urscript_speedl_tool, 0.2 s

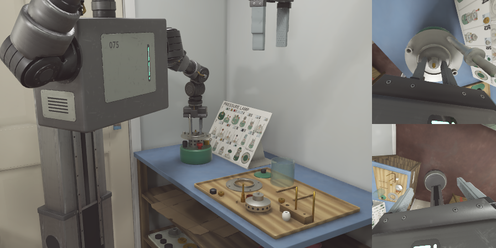R 158 32 785, 0 100 0, -53 0 -85, 110. L 38 495 1921, 0 100 0, 98 0 -18, 36. Base. Camera 639, 0 23 97, 100 2 0

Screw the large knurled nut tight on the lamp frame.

speedl(in_tool([0.000, 0.000, 0.000, 0.00, 0.00, 0.00]), a=5) # right
rq_move(0) # right
speedl(in_tool([0.001, 0.002, -0.003, 0.02, -0.02, -1.89]), a=5) # left
rq_move(173) # left
set_base([0.000, 0.000, 0.00])
